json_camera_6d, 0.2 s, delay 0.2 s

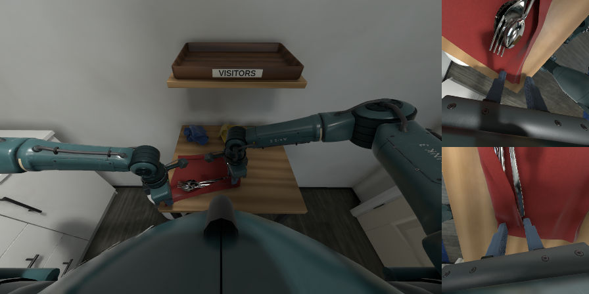R 45 118 578, 0 67 75, -31 -71 63, 30. L -182 174 516, 1 67 74, 38 68 -63, 34. Base. Head 0 48. Camera 536, 0 -67 -74
{"right": {"position": [0.045, 0.118, 0.578], "rotation": [-0.952, 0.227, -0.206, -0.307, -0.710, 0.634], "gripper": 0.030}, "left": {"position": [-0.182, 0.174, 0.516], "rotation": [0.924, -0.290, 0.250, 0.382, 0.680, -0.625], "gripper": 0.034}, "base": [0.000, 0.000, 0.000], "head": [0.001, 0.838]}

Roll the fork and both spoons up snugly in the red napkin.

{"right": {"position": [0.045, 0.124, 0.585], "rotation": [-0.944, 0.245, -0.222, -0.330, -0.705, 0.628], "gripper": 0.030}, "left": {"position": [-0.183, 0.188, 0.530], "rotation": [0.914, -0.305, 0.267, 0.405, 0.668, -0.624], "gripper": 0.034}, "base": [0.000, 0.000, 0.000], "head": [0.003, 0.836]}
